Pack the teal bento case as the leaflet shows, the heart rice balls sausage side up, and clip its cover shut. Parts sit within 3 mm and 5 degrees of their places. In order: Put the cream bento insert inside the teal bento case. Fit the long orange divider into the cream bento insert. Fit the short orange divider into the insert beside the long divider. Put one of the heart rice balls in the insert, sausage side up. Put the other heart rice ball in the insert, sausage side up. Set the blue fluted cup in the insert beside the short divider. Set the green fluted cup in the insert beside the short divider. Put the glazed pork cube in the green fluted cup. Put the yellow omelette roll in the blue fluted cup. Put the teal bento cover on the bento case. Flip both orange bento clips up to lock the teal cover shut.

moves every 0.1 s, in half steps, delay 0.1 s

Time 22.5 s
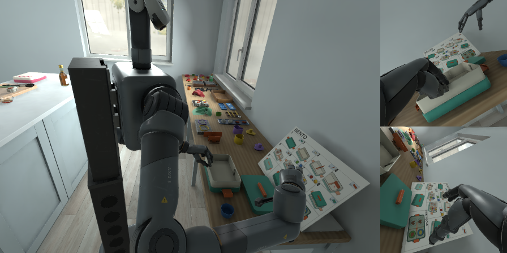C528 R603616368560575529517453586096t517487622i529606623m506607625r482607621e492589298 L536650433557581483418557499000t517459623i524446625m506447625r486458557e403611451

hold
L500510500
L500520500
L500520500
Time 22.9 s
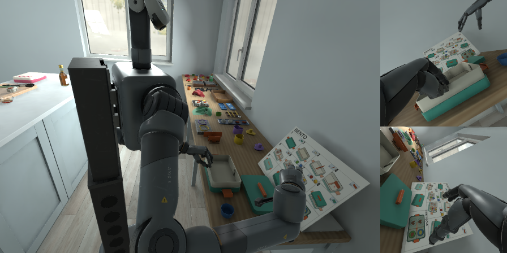C528 R602616368560574529517453586096t517487622i529606623m506607625r482607621e492589298 L536651433557581483418557499000t517459623i524446625m506447625r486458557e404611451

L500516500t504480492i499516493m500513492
Lt501493498i500505498m500505498
Lt500501500i500499500m500499500
Lt500501500i500499500m500499500
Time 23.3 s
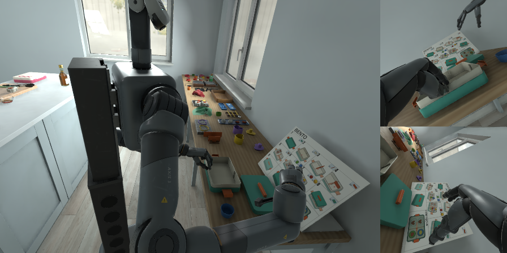C528 R602616368560574529517453586096t517487622i529606623m506607625r482607621e492589298 L536654433557581483418557499000t517460623i524445625m506446625r486458557e404611448

Lt500502500i500498500m500498500
Lt500502499m500498499
Lt500506500i501494499m500494499r500501502
Lt500509500m500494499r500501505
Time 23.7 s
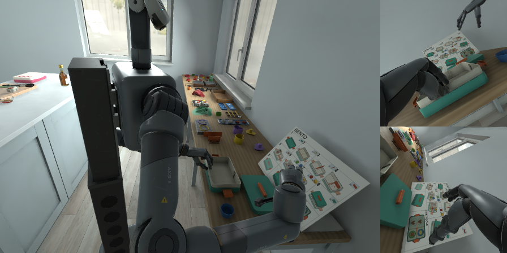C528 R602616368560574529517453586096t517487622i529606623m506607625r482607621e492589298 L536654433557581483418557499003t517462623i524442626m506443625r486458557e404611448

Lt500506501r500501505
Lt500502501r500501506
Lr500501505
Li500501500r500501504
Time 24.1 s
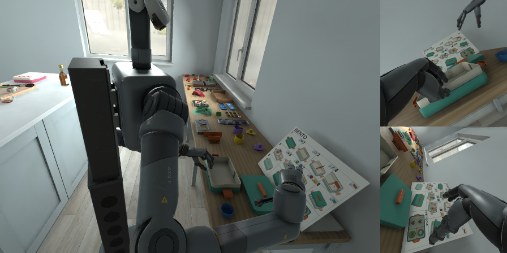C528 R602616368560574529517453586096t517487622i529606623m506607625r482607621e492589298 L536654433557581483418557499015t517469624i525437625m506438624r487459563e404611448

hold
Lm500501500r500500501
Lr500500501
L500496500t500502500i500497500m500498500
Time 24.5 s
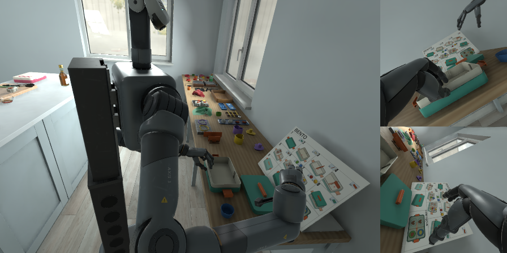C528 R602616368560574529517453586096t517487622i529606623m506607625r482607621e492589298 L536654433557581483418557499014t517468624i525438625m506438624r487460566e404611448

L499478501500502500500t500508500i501492500m500492500
L501456508503504500500t500513500i501487500m500487500
L505444531510510498500
L508444555520516496500
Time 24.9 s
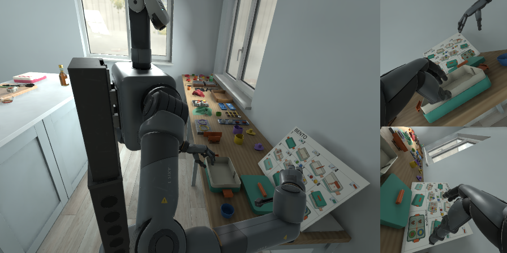C528 R602616368560574529517452586096t517487622i529606623m506607625r482607621e492589298 L536648434557581483418558501032t517477624i526428625m506429624r487460567e404611454

L510460576532522494500
L511480587540526490500
L510490589545526489500
L510494586546524487500
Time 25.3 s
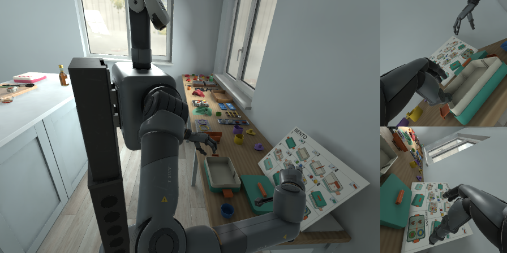C528 R603616368560574529517453586096t517487622i529606623m506607625r482607621e492589298 L538641452559581494424558530040t517481624i526425625m506425624r487460567e408608486

L511496584547522489500
L511498590546524493500
L512498596545526497500
L513500603543530503500
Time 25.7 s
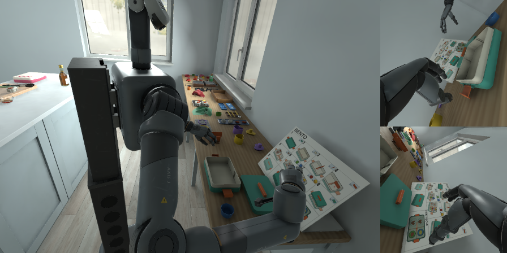C528 R602616368560574529517452586096t517487622i529606623m506607625r482607621e492589298 L541640472565576510436547561040t517481624i526425625m506425624r487460567e413598506

L515504610538534512500
L517504617532538518500
L517506619523540523500e570408559
L518506622517542526500
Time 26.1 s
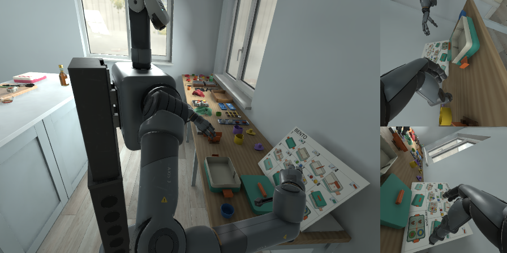C528 R602616368560574529517453586096t517487622i529606623m506607625r482607621e492589298 L544640496562578514453522586040t517481624i526425625m506425624r487460567e424576526

L516508621513544528500
L516508618511544523500
L513516600513538519500
L512524580512532513500
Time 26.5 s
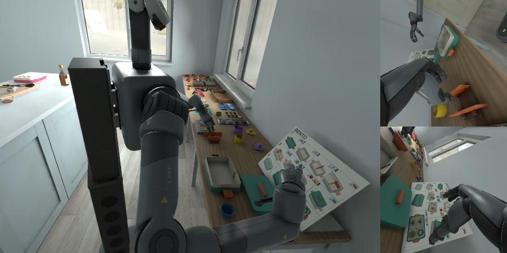C528 R602616368560575529517453586096t517487622i529606623m506607625r482607621e492589298 L547641522550586504480507598040t517481624i526425625m506425624r487460567e441567532

L509532550509522508500
L504534525507512504500
L501524508
hold
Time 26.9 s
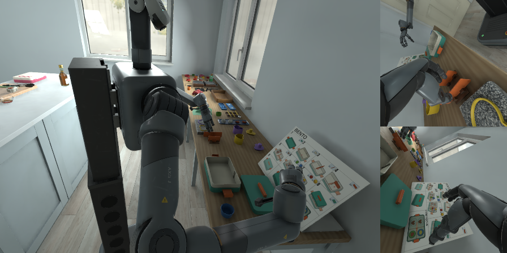C528 R603617368560575529517453586096t517487622i529606623m506607625r482607621e492589298 L549648532546589503494500600040t517481624i526425625m506425624r487460567e452570531

L500502500
hold
hold
L501512501501498499500t500496500i500503500m500503500
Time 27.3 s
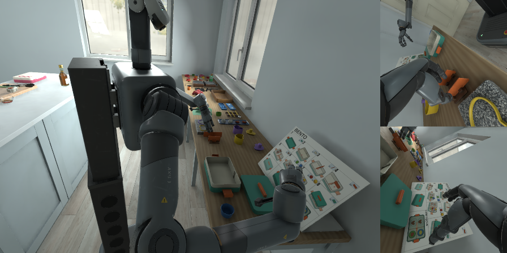C528 R602616368560574529517453586096t517487622i529606623m506607625r482607621e492589298 L549648532546589503494500600040t517481624i526425625m506425624r487460567e453571530

L502524504t500494500i499508500m500508500
L502528504t500494500i500505500m500505500
L501528501t500495500i500505500m500505500
L500524500t500495500i500504500m500504500
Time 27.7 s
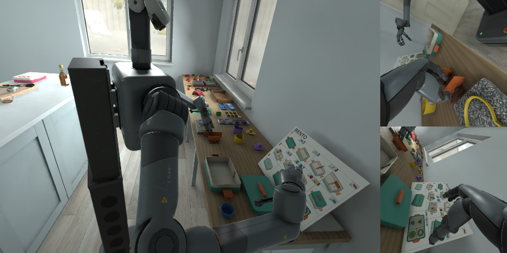C528 R602616368560574529517453586096t517487622i529606623m506607625r482607621e492589298 L549653533547588504493499600028t517476624i526431625m506431625r487460567e454573530

L499520499t501494498i500504499m500503499r500500499
Lt500499500i500502500m500502500r500499500
L500504500t500495498i500503499m500503499r500500499
Lt501488497i499507499m500506498r500500498
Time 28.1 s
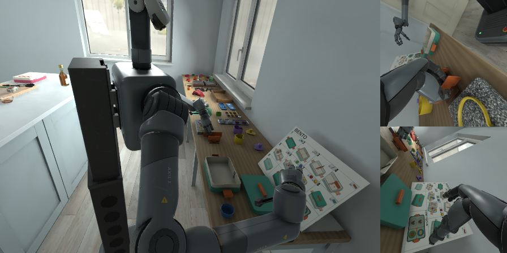C528 R602616368560574529517453586096t517487622i529606623m506607625r482607621e492589298 L549656532547588504493499600020t517471623i525434624m506434624r487459566e455576528

Lt500498500i500503500m500503500r500500501
Lt500501502i500502501m500503501r500500501
Lt499503502i500502501
Lt500499501i500504500m500504501
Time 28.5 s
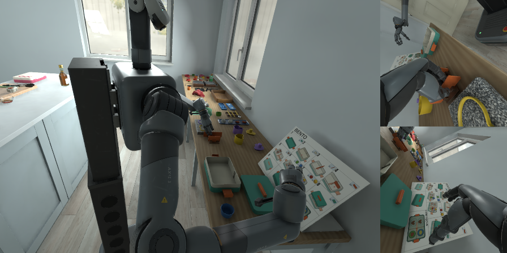C528 R602616368560574529517453586096t517487622i529606623m506607625r482607621e492589298 L549657532547588504493499600012t517468623i525438625m506439624r487460567e455576528

Lt500496500i499505500m500504500
Lt500495500i500505500m500505500
Lt500495500i500505500m500505500
Lt500495500i499505500m500505500
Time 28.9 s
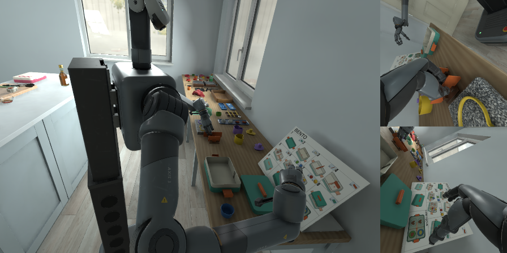C528 R602616368560574529517453586096t517487622i529606623m506607625r482607621e492589298 L549656532547588504493499600003t517464624i524444625m506444625r487460567e455576528

Lt500497500m500504500
Lt501491497i500505498m500504498r500500499
Lt502481492i499509496m500507495r500500497
L500500500t503474488i499512494m500510493
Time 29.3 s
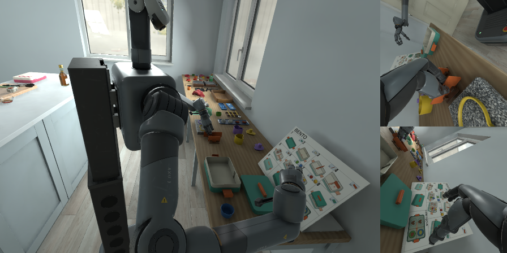C528 R602616368560574529517453586096t517487622i529606623m506607625r482607621e492589298 L549656532547588504493499600000t517462624i524447625m506447625r487460566e455576528

Lr500500497
Li499514494m500512494r500500497
Lr500500497
Lr500500497
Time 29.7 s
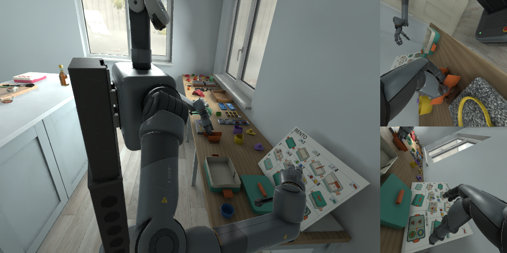C528 R602616368560574529517453586096t517487622i529606623m506607625r482607621e492589298 L549656532547588504493499600000t517460623i524446625m506446624r487460562e455576528

hold
Lr500499497
L500488500
L500468500
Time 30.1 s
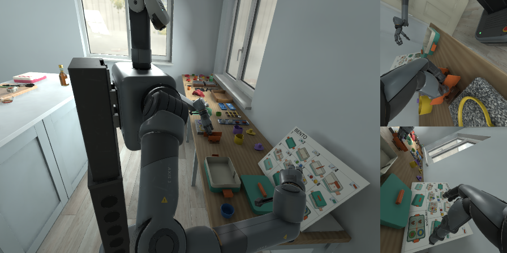C528 R602616368560574529517453586096t517487622i529606623m506607625r482607621e492589298 L549656532547588504493499600000t517460623i524446625m506447624r487459559e455576528

L500448497r500499498
L498436493
L498434469
L499442432
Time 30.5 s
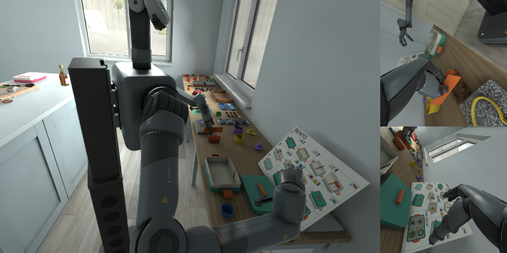C528 R602616368560574529517453586096t517487622i529606623m506607625r482607621e492589298 L549645531547588504493499600000t517460623i524446625m506447624r487458556e452570531

L498460402500500500500
L497480385
L498494378
L498498378
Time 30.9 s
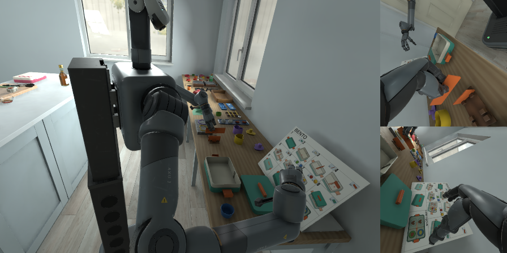C528 R602616368560574529517453586096t517487622i529606623m506607625r482607621e492589298 L549638509547588505492499600000t517460623i524446625m506447624r486458556e447564533

L498500378
L497500377
L498498378
L498498378
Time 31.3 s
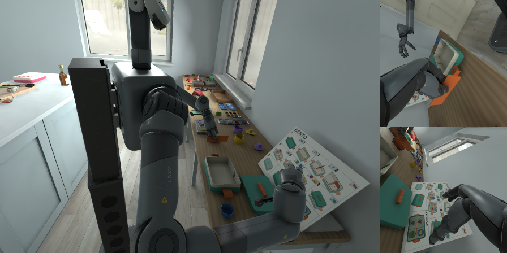C528 R602616368560574529517453586096t517487622i529606623m506607625r482607621e492589298 L549638483547588504492499600000t517460623i524446625m506447624r486458556e450564533

L498500378
L497500380e572490488
L497500377
L497500380
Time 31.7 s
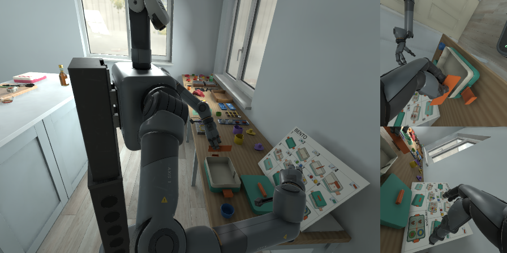C528 R602616368560575529517453586096t517487622i529606623m506607625r482607621e492589298 L548638460547588504493499600000t517460623i524446625m506447624r486458556e463563531

L497504383499498501500
L498510394
L496518417
L498526451
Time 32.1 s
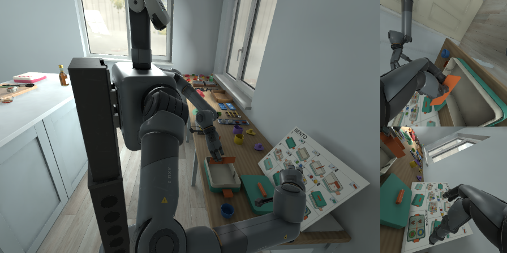C528 R603617368560575529517453586096t517487622i529606623m506607625r482607621e492589298 L548640432547588504492499600000t517460623i524446625m506447624r486458556e482562524

R499500501 L499524477
L498512493
Lt504476490i499515494r500499500
L500500500
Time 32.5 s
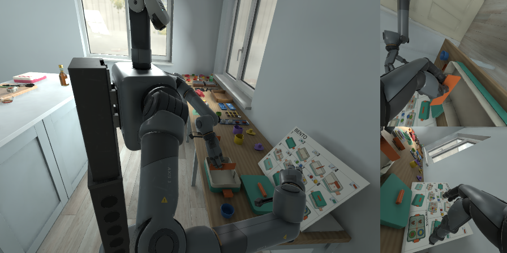C528 R602617368560575529517453586096t517487622i529606623m506607625r482607621e492589298 L548644427546589504492500600000t517460623i524446625m506447624r486458556e486567520

hold
hold
hold
L501502501497504500500
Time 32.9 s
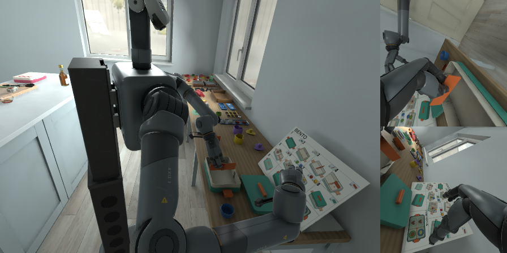C528 R602617368560574529517453586096t517487622i529606623m506607625r482607621e492589298 L548644427546589504492500600000t517460623i524447625m506447624r486457556e486568520

L503504503494506500500
L503504505493508502500
L503506505493508502500
L504508504
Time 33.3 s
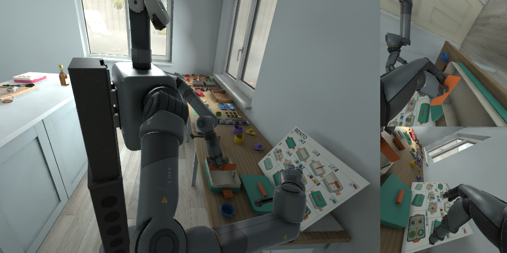C528 R603617368560574529517453586096t517487622i529606623m506607625r482607621e492589298 L549644428546589498497503600000t517460623i524447625m506447624r486457556e486567520

L501510501
L500510500
L500510500
L500512500
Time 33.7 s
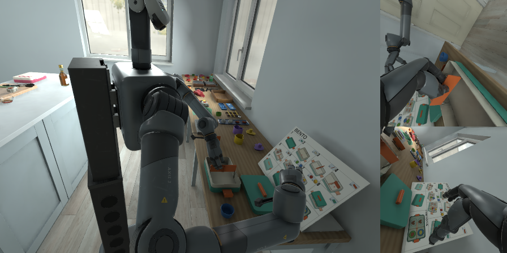C528 R602617368560574529517453586096t517487622i529606623m506607625r482607621e492589298 L549646428546589497498504600000t517460623i524447625m506447624r486457556e485569520

L500514500
L499510501
hold
L500500500
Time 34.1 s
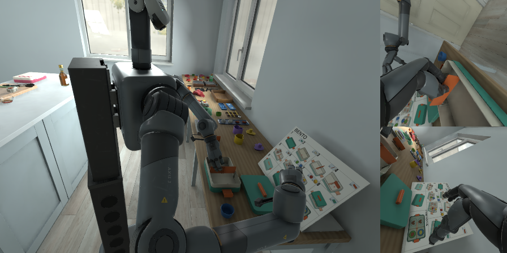C528 R602617368560574529517453586096t517487622i529606623m506607625r482607621e492589298 L549649428546589497498504600000t517460623i524447625m506447624r486457556e485571520

hold
L500502500
L500510500
L499522499
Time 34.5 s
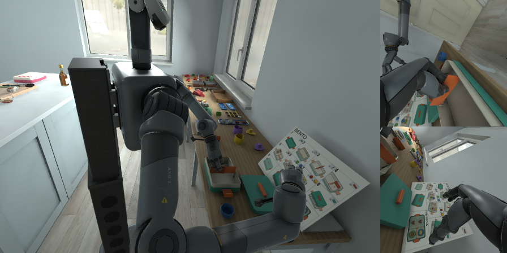C528 R602617368560574529517453586096t517487622i529606623m506607625r482607621e492589298 L549649428546589497498504600000t517460623i524447625m506447624r486457556e485571519

L499528499
L500528500
L500524500
L500518500t504482493i499512495m500508496
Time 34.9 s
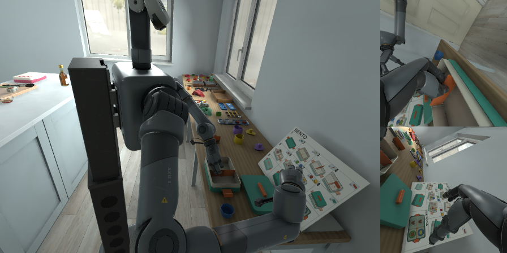C528 R602617368560574529517453586096t517487622i529606623m506607625r482607621e492589298 L549654428546589497498504600000t517460623i524447625m506447624r486457556e484574518

L500508500t501494498i500504499m500503499
Lt500501500i500499500m500499500
L499502501t500501500i500499500m500499500
Lt500501500i500498500m500498500
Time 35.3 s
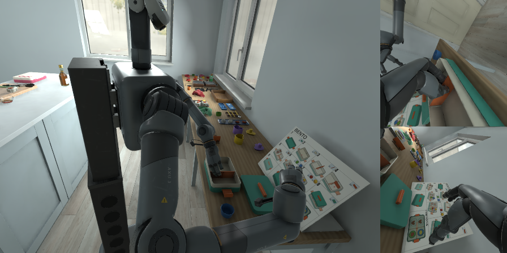C528 R602617368560574529517453586096t517487622i529606623m506607625r482607621e492589298 L549657428546589497498504600000t517462624i524445625m506446625r486457556e484576517

Lt500502500i500498500m500498500
L500500500t500505499i501491500m500494499r500501502
Lt500506500i501493500m500494500r500501505
Lt500504500i500495499r500501505
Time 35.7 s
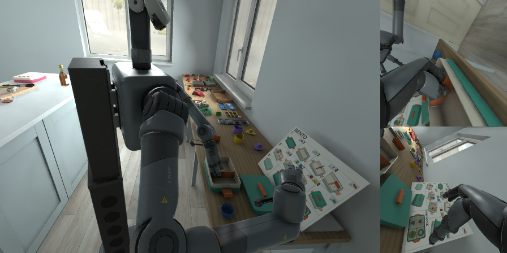C528 R602617368560574529517453586096t517487622i529606623m506607625r482607621e492589298 L549657428546589497498504600008t517465623i525440625m506442624r486457557e484576518

Lr500501505
Lr500501505
Lr500501504
Lr500501503
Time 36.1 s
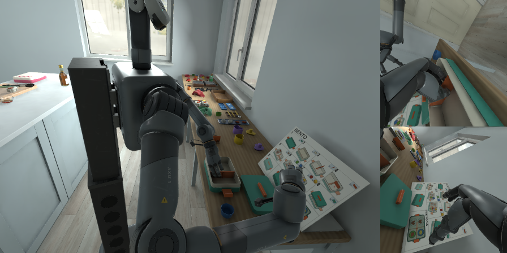C528 R602617368560574529517453586096t517487622i529606623m506607625r482607621e492589298 L549657428546589497498504600014t517468623i525437624m506439625r487459564e484576517

hold
Li500501500
Lr500500501
hold
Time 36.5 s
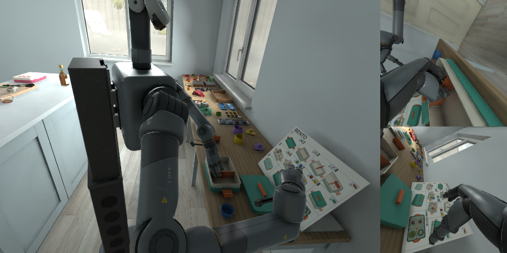C528 R602617368560574529517453586096t517487622i529606623m506607625r482607621e492589298 L549657428546589497498504600013t517468623i525438624m506439625r487460566e484576517

hold
hold
L500478500e505480507
L500454506t500503500i500497500m500497500e504464514
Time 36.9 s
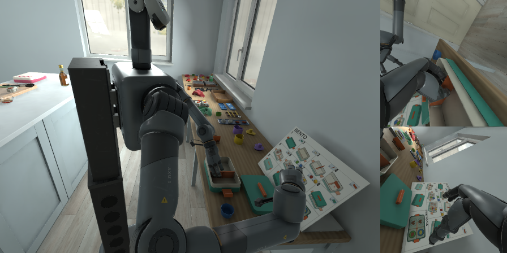C528 R602617368560574529517453586096t517487622i529606623m506607625r482607621e492589298 L549657428546589497498504600013t517468623i525438624m506439625r487460567e484576517

L502436525t500509500i501491500m500491500e489454528
L503434551501500496500t500513500i501487500m500487500
L507448583506498487500
L507470610510496480500
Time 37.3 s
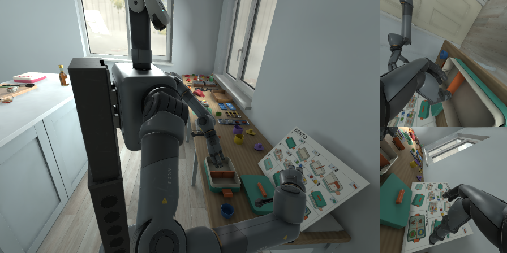C528 R603617368560574529517452586096t517487622i529606623m506607625r482607621e492589298 L550643436548588498498503600033t517478624i526428624m506428625r487460567e481568523

L506488623511496475500
L509496626510496474500
L511498627509496478500
L512500628508496485500
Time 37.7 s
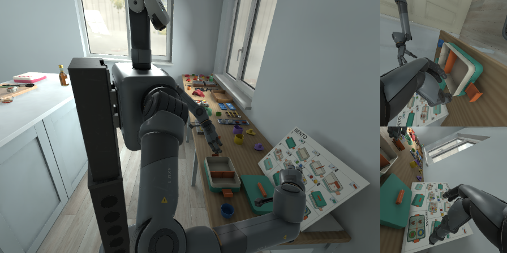C528 R602617368560574529517453586096t517487622i529606623m506607625r482607621e492589298 L552640462563578506494496600040t516482623i526425624m506425625r487460567e462565531

L512504628503496497500
L514506630498498506500
L515506631494500513500
L515508628493500517500
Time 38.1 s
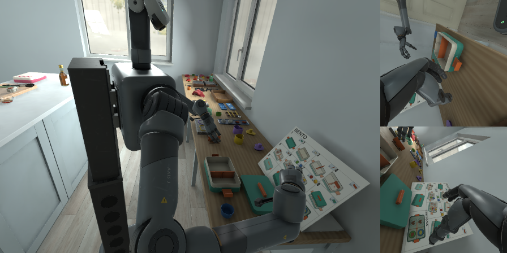C528 R602617368560574529517452586096t517487622i529606623m506607625r482607621e492589298 L554640490562578507493496600040t516482623i526425624m506425625r487460567e447569531

L516512618494500516500
L514518605496500510500
L507526570500498506500
L502530540
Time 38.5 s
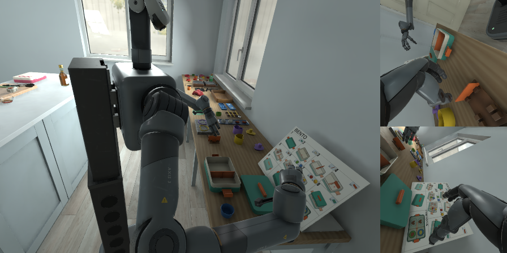C528 R603617368560575529517453586096t517487622i529606623m506607625r482607621e492589298 L556644515555584503493500600040t516482623i526425624m506425625r487460567e451571531

L501522517
L500508506500500500500
hold
L500500500
